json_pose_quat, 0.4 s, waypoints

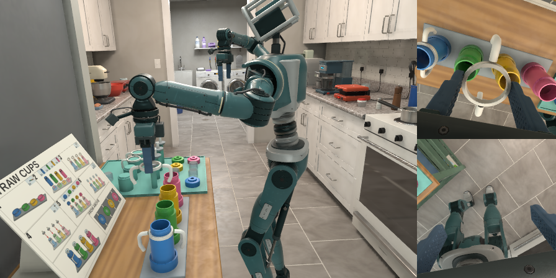R 316 -156 371, 0 0 -100, 0 -100 0, 110. L 234 676 227, 1 0 -100, 47 -88 1, 59. Base. Camera -205 1281 522, 38 -87 -30, -92 -39 -3
{"right": {"position": [0.316, -0.156, 0.371], "rotation": [0.001, -1.000, 0.000, 0.001], "gripper": 0.110}, "left": {"position": [0.234, 0.676, 0.227], "rotation": [0.002, 0.970, 0.242, 0.005], "gripper": 0.059}, "base": [0.000, 0.000, 0.000]}

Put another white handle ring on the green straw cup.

{"left": {"position": [0.189, 0.694, 0.156], "rotation": [-0.001, 0.969, 0.246, 0.002], "gripper": 0.044}}
